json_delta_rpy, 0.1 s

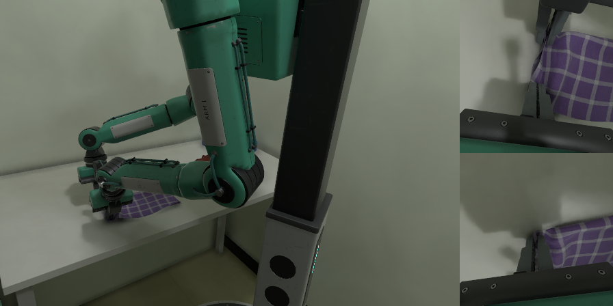R 502 59 15, -21 11 -97, -49 -87 0, 5. L 423 105 17, 40 -23 -89, -49 -87 0, 2. Base. Camera -238 712 603, 38 -84 -38, -89 -44 9

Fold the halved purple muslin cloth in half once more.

{"right": {"position": {"x": -0.4, "y": -0.6, "z": 3.5}, "grip": 0.06}, "left": {"position": {"x": -0.4, "y": -0.7, "z": 3.1}, "rotation": {"roll": 0.1, "pitch": 0.2, "yaw": 0.0}, "grip": 0.00}}
